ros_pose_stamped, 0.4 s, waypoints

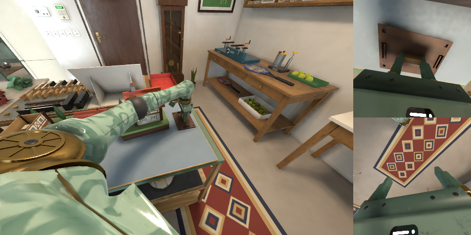R 227 -488 245, 1 -1 -100, 95 33 0, 110. L 596 383 32, 0 0 -100, 59 81 0, 39. Base. Head 39 42. Camera 130 70 538, 58 46 -67, 63 -77 1
right_pose: {position: {x: 0.2271, y: -0.4880, z: 0.2448}, orientation: {x: 0.581, y: 0.814, z: -0.002, w: 0.006}}
right_gripper: {position: 0.1100}
left_pose: {position: {x: 0.5961, y: 0.3835, z: 0.0324}, orientation: {x: -0.310, y: -0.951, z: -0.002, w: 0.001}}
left_gripper: {position: 0.0393}
base: {forward: 0.0000, left: 0.0000, turn_left: 0.000}
head: {pan: 0.686, tilt: 0.732}

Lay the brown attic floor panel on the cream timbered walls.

right_pose: {position: {x: 0.2272, y: -0.4880, z: 0.2447}, orientation: {x: 0.581, y: 0.814, z: -0.002, w: 0.006}}
left_pose: {position: {x: 0.5956, y: 0.3835, z: 0.0354}, orientation: {x: -0.310, y: -0.951, z: -0.001, w: -0.001}}
left_gripper: {position: 0.0014}
